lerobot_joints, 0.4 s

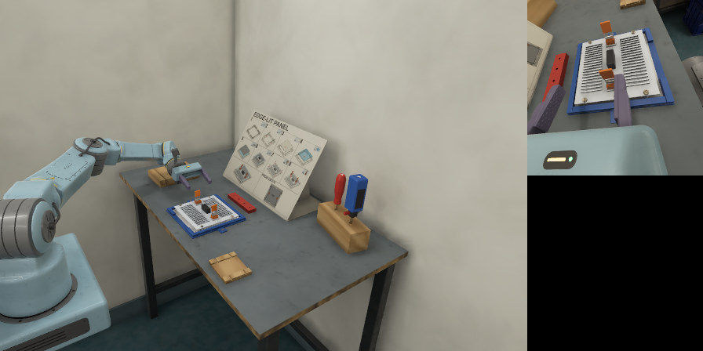R joints -63 90 -67 50 -132 -122 153, 568 281 880, 1 -95 -30, -100 -1 0, 72. Torso joints 530. Base. Camera 71 -796 1481, 55 72 -43, 81 -59 4
{"j1.pos": -63.1, "j2.pos": 90.1, "j3.pos": -66.8, "j4.pos": 50.0, "j5.pos": -132.3, "j6.pos": -121.6, "j7.pos": 153.3, "grip.pos": 100, "t1.pos": 530.2, "forward.pos": 0.0, "left.pos": 0.0, "turn_left.pos": 0.0}

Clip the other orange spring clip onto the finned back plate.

{"j1.pos": -60.7, "j2.pos": 83.4, "j3.pos": -64.8, "j4.pos": 41.4, "j5.pos": -124.0, "j6.pos": -133.0, "j7.pos": 159.5, "grip.pos": 100, "t1.pos": 530.2, "forward.pos": 0.0, "left.pos": 0.1, "turn_left.pos": 0.0}
